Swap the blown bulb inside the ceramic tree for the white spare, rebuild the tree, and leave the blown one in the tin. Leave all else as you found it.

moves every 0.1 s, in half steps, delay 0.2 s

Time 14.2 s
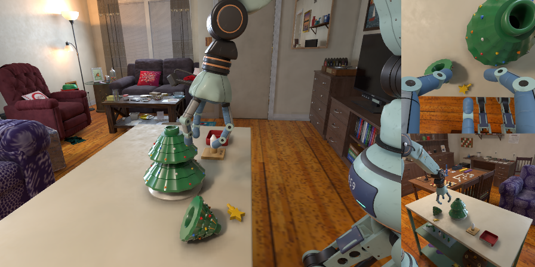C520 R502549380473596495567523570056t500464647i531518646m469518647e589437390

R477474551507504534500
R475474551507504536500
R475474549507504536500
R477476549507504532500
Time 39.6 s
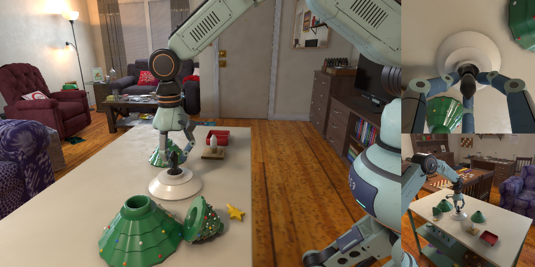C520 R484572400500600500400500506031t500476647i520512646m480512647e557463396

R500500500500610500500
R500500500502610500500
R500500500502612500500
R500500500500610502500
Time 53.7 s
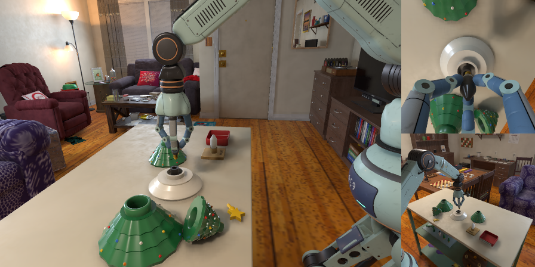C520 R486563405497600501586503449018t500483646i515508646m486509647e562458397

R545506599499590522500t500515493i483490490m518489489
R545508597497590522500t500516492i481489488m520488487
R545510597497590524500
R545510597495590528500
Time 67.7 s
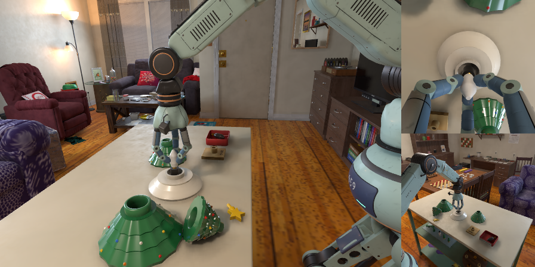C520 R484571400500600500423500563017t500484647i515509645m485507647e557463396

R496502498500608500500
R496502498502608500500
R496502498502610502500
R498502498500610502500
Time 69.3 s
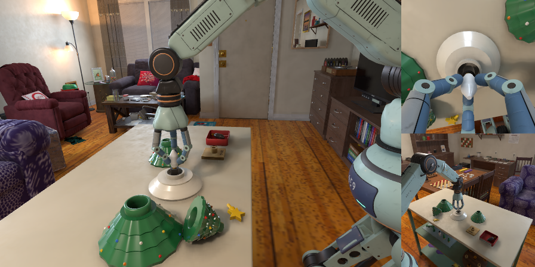C520 R484571400500600500583500556022t500482647i517511646m484509647e558463396

R500498500500394500500t500497500i501500501m497502500
R500498500500390500500
R500500500500390498500
R498500500498392498500
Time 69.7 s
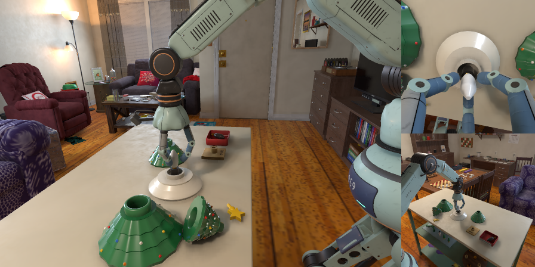C520 R484571400500600500530500595032t500476647i521512646m480512647e558463396

R498500500498392500500
R500500500500392500500
R502500500500390500500
R500500500500392498500
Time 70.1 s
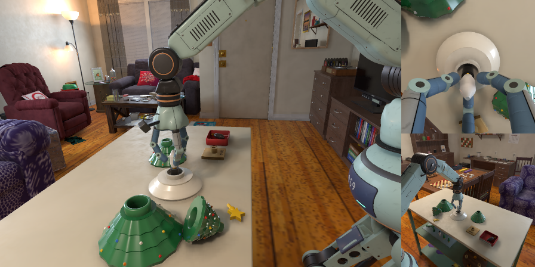C520 R484571400500600500451500587031t500476647i520512647m480512647e558463396

R500500500500392498500
R500500500500392500500
R500500500498390500500
R500500500498392498500
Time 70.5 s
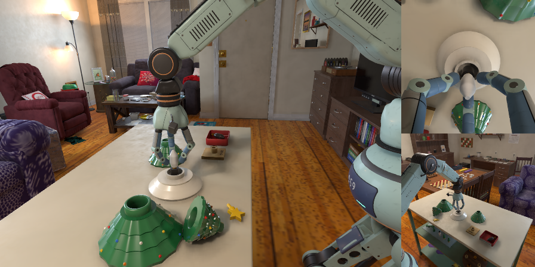C520 R484571400500600500401500513031t500476647i520512647m480512647e558463396

R500500500500390498500
R500500500500392500500
R500500500500392500500
R500500500500392500500
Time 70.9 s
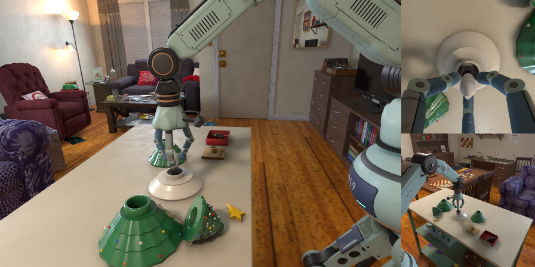C520 R484571400500600500417500445031t500476647i520512647m480512647e557463396

R500502500500390500500
R500500500500390500500
R500500500500390500500
R500500500500392498500
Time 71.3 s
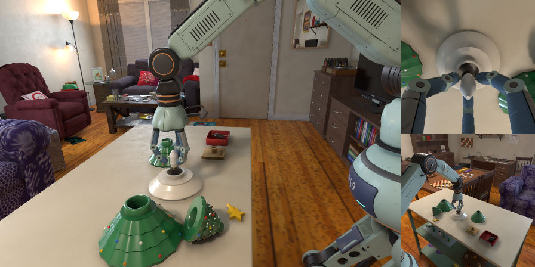C520 R484571400500600500494500400031t500476647i520512647m480512647e558463396

R500500500500392498500
R500500500498400500500
R500500500498436500500
R500500500500478500500
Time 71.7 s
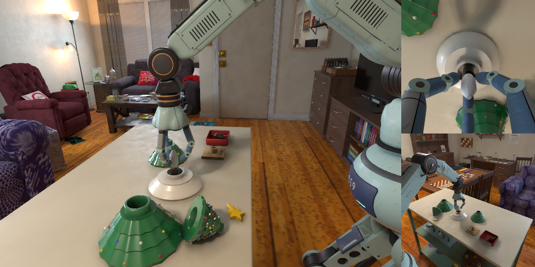C520 R484571400500600500567500426031t500476647i520512647m480512647e557463396

hold
hold
R500500500500462500500t500505500i495498500m505497500
R500500500500428500500
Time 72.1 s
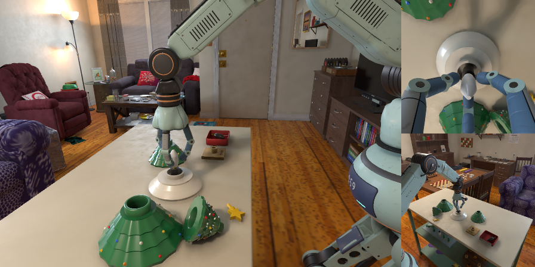C520 R484571400500600500574500433031t500476647i520512647m480512647e557463396

R500500500500448500500t500505500i495497500m505497500
R500500500500482500500t500505500i495497500m505497500
Rt500505500i500499500m503498500
R500502500500508500500t500503498i495497497m506497497
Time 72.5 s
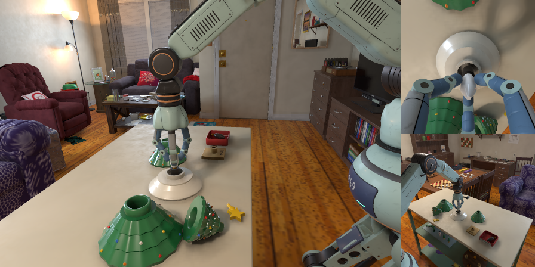C520 R484571400500600500593500462021t500482647i516510647m484509647e557463396

R500502500500546500500t500509495i487492492m513492492
R500502500500586500500t500514492i480488487m520488487
R500502502500606500500i481489489m518489489
R500500502500610500500t500515493i479489488m519488488
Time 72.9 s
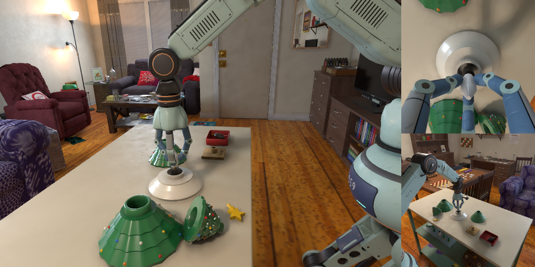C520 R484572400500600500581500442018t500483646i516509646m486509647e557463396

R500500500502608500500
R500500500502610500500
R500500500500610500500
R500500500500610500500
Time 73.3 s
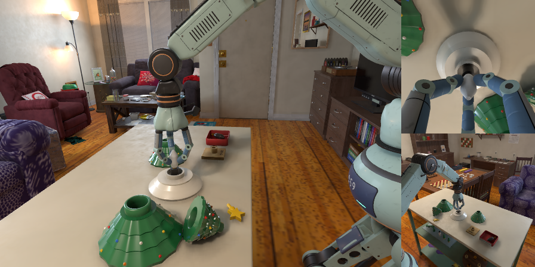C520 R484572400500600500503500400018t500483646i515509646m486508646e557463396

R500500500500610500500
R500500500502610502500
R500500500502608500500
R500500500500608500500
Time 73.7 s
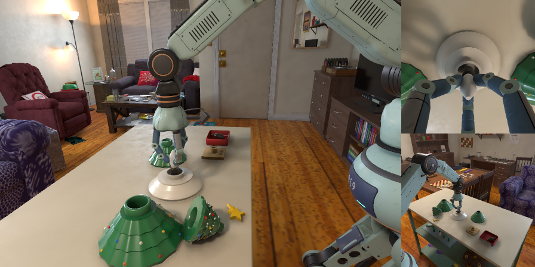C520 R484572400500600500435500424018t500483646i515509646m486508646e557464396

R500500500500610502500
R500500500500612502500
R500500500500610500500
R500500500500608500500
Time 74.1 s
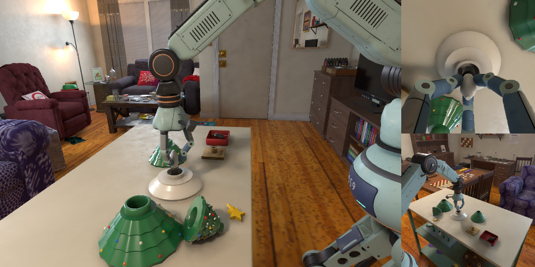C520 R484572400500600500400500495018t500483646i515509646m486508646e557463396

R500500500500610500500
R500500500500610500500
R498500500502610500500
R498500500502610502500
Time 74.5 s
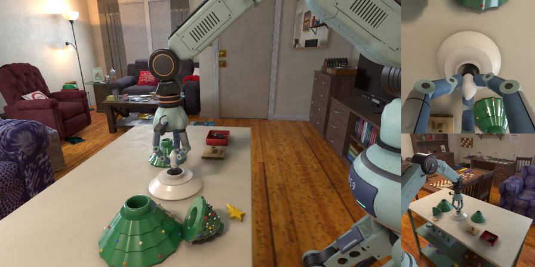C520 R484572400500600499437501577018t500483646i515509646m486508646e557464396

R500500500502610502500
R500500500500608500500t500515492i481489489m520490488
R498500500500608500500
R498500500502610502500
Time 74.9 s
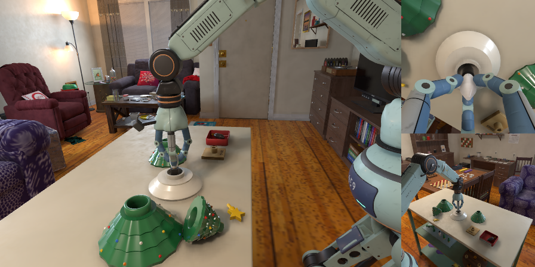C520 R484572400500600500504500600018t500483646i515509646m485508646e557463396

R500500500502608502500
R500500500500602500500
R498500502500564500500
R500500502500522500500
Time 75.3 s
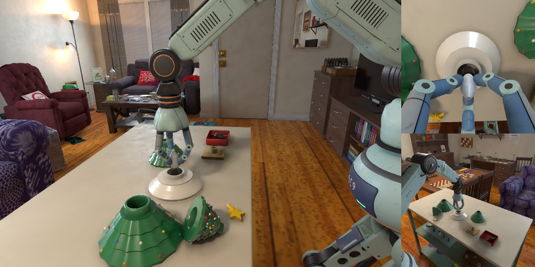C520 R484572400500600500581500559018t500483646i515509646m486508646e557463396

hold
R500500502500500500500
hold
Rt500511495i485492492m515492492
R500500500500496500500t500504499i495497498m505497498
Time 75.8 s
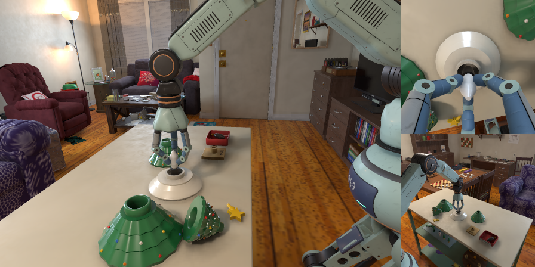C520 R484572400500600500587500550018t500483646i515509646m486508646e557463396

R500500500500492500500t500499500i501500500m499501500
R500500502500486500500t500497500i503501500m497502500
R500498502500476500500t500496500i504502500m497502500
R500498500500444500500
R500500500500410500500m497502500
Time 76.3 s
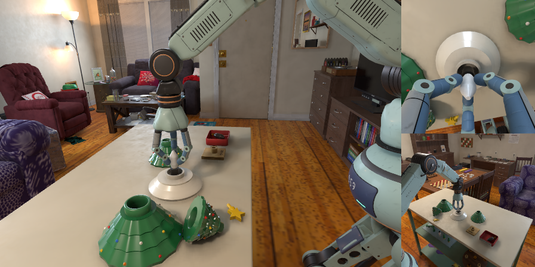C520 R484572400500600500583500555022t500481646i516510647m483509647e557463396

R500500500500394500500t500499500
R500500500500390498500t500499500
R500500500500392498500t500499500
R500500500498392500500t500499500
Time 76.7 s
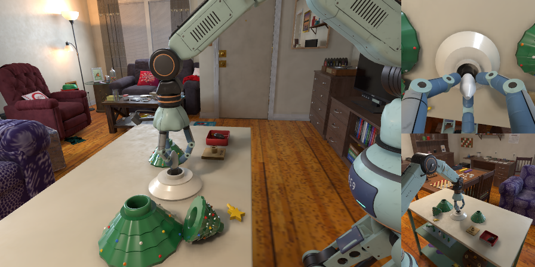C520 R484572400500600500529500596029t500478647i520511647m480511647e557463396

R500500500498392500500t500499500
R500500500500392500500
R500500500500392500500
R500500500500392500500
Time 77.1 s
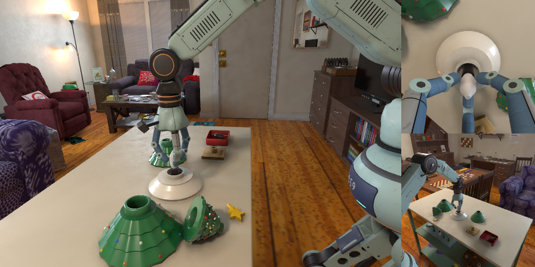C520 R484572400500600500459500591030t500477647i520511647m480512647e557463396

R498500500500390498500
R498500500500392498500
R500500500500392500500
R502500500498392500500
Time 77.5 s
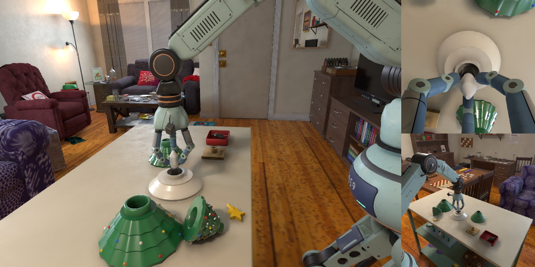C520 R484572400500600500405500532030t500477647i520511647m480512647e557463396

R500500498498392498500
R500500500500390498500
R500502500500392500500
R500500500500392500500
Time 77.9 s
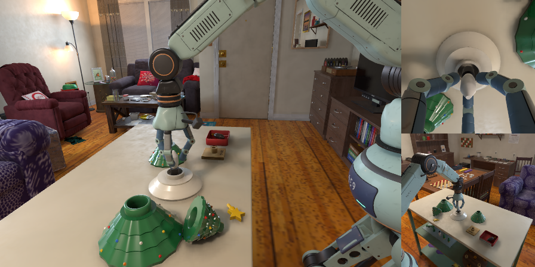C520 R484572400500600500412500453030t500477647i520511647m480512647e557464396

R500500500500392500500
R500500500500392500500
R500500500500392500500
R500500500500390500500
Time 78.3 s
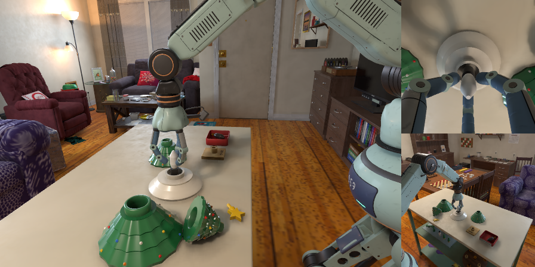C520 R484572400500600500483500401030t500477647i520511647m480512647e557463396

R500500500500392500500
R500500500500398498500
R500500500500438498500
R500500500500476500500
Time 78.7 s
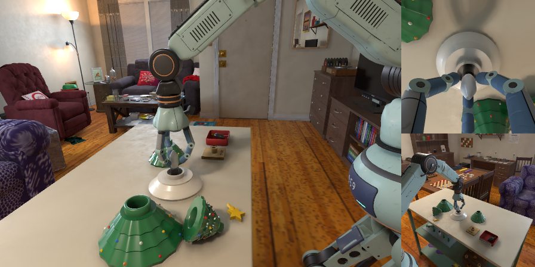C520 R484572400500600500553500415030t500477647i520511647m480512647e557463396

hold
hold
R500500500500462500500t500505500i495498500m505497500
R500500500498430500500
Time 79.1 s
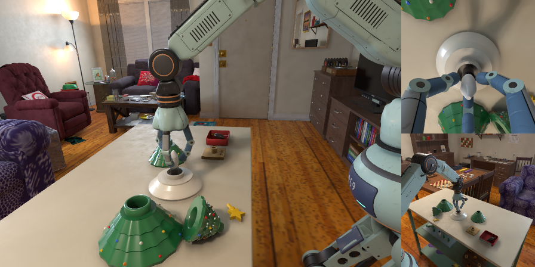C520 R484572400500600500575500433030t500477647i520511647m480512647e557463396

R500500500498448500500t500505500i495497500m505497500
R500500500t500505500i495497500m505497500
Rt500501500i499499499m502499499
R500502500502508500500t500506497i491494495m510495495
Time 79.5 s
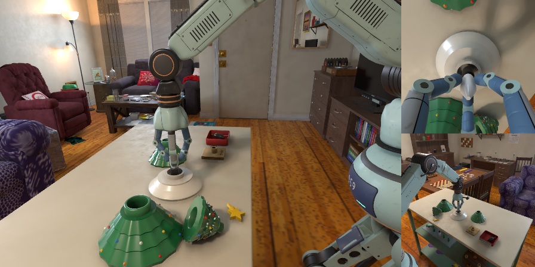C520 R484572400500600500593500462021t500481647i516510647m483509647e557463396

R500502500502546500500t500512494i484490490m517491490
R500502500500586500500t500516492i479488487m521488487
R500502500500606500500
R500500500500610500500t500515492
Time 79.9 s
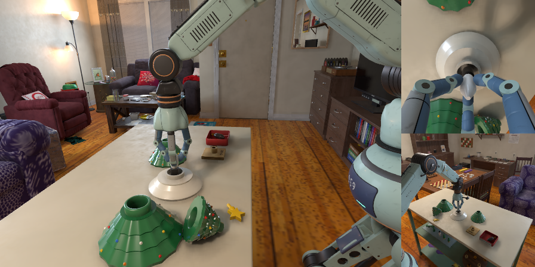C520 R484572400500600500581500442018t500483646i515508646m485509646e557463396

R500500500500610500500
R500500500500608500500
R500500500502608500500
R500500500502610500500
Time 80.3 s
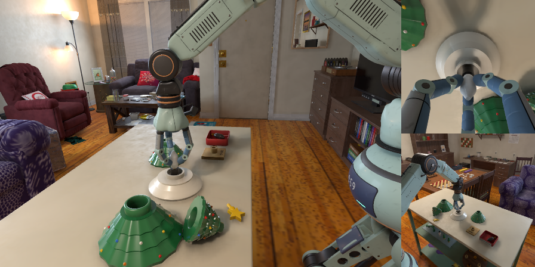C520 R484572400500600500523500403018t500483646i515508646m485509646e557464396

R500500500500610502500
R500500500500610502500
R500500500500610500500
R500500500500608500500
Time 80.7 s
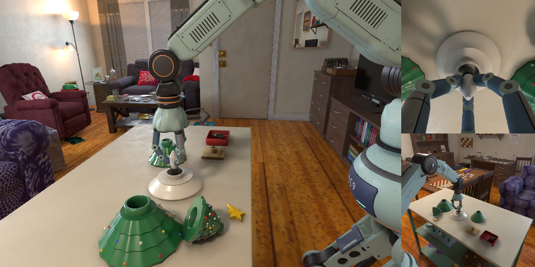C520 R484572400500600500436500423018t500483646i515508646m485509646e557463396

R500500500500608500500
R500500500500610500500
R500500500502612500500
R500500500502610500500
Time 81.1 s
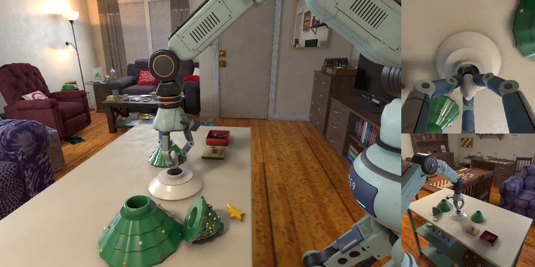C520 R484572400500600500400500495018t500483646i515508646m485509646e557464396

R500500500500610500500
R500500500500610502500
R500500500502608502500
R500500500500608500500
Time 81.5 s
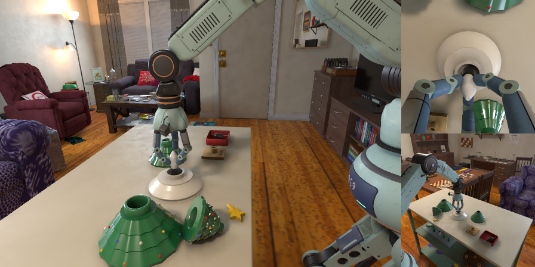C520 R484573400500600500422500563018t500483646i515508646m485509646e557464396

R500500500500608500500
R500500500500610500500i479490488m519488488
R500500500500608500500
R500500500500610500500
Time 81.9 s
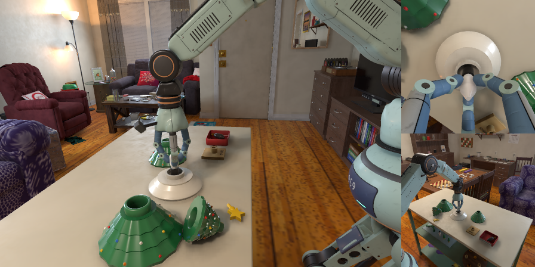C520 R484573400500600500493500600018t500483646i515508646m485508646e557464396

R500500500502610500500
R500500500502604500500
R500500500500566500500
R500500502500524500500i477494488m516485489
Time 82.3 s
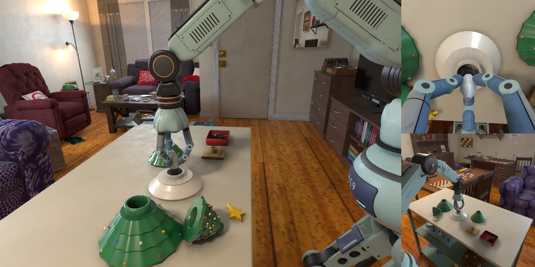C520 R484573400500600500574500567018t500483646i516507646m487510646e557464396

hold
hold
R500498502t500511495i481496491m513489492
Rt500504499i493499498m504495498
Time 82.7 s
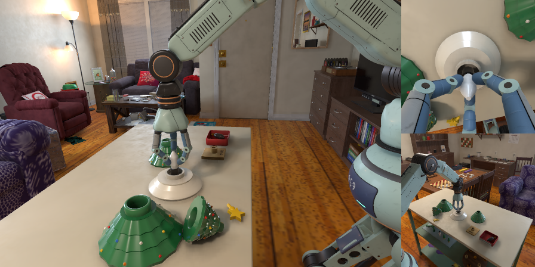C520 R484573400500600500586500551018t500483646i516506646m487511646e557464396

R500496502t500499500i501500500m499500500
R500492500t500497500i503502500m497501500
R500474500t500496499i504503499m496502499
R500454500t500483499i514510499m484508499
R500438494500500504500t500477500i519514500m478510500
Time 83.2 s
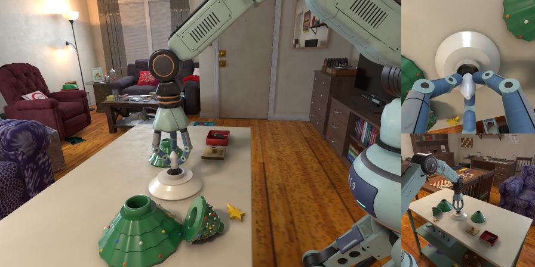C520 R484571400500600500586500551023t500481646i518507647m485512647e558462396

R498436484500496508500m482508500
R495454458499488518500m490504500
R492480432497482530500i503503500
R491496412497476540500
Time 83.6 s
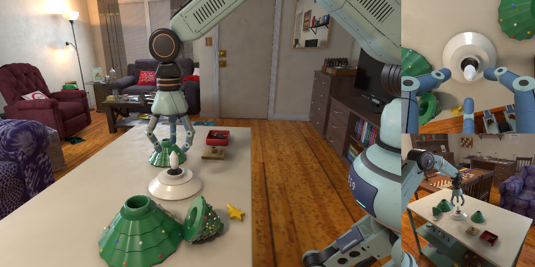C520 R483559397495600500585504553066t500459646i535520646m465521646e564455394

R491502404497474548500
R491502402495474550500
R491502404495474548500
R489504404495476548500
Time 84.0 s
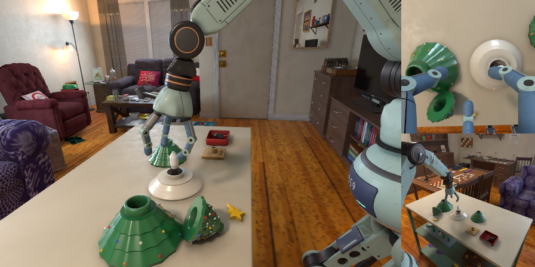C520 R481558381469595496571526565069t500457646i537521646m463521646e571449389

R489506410495478546500
R492506428497482536500
R494504446497488526500
R497502470498494514500
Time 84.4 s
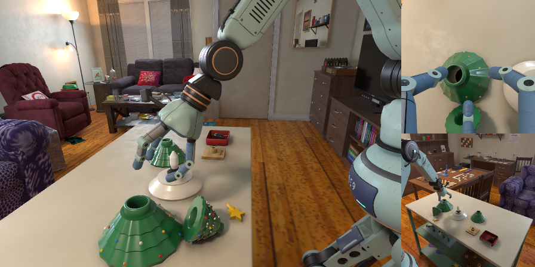C520 R478558361440578485545549575069t500457646i537521646m463521646e574446384

hold
hold
hold
hold
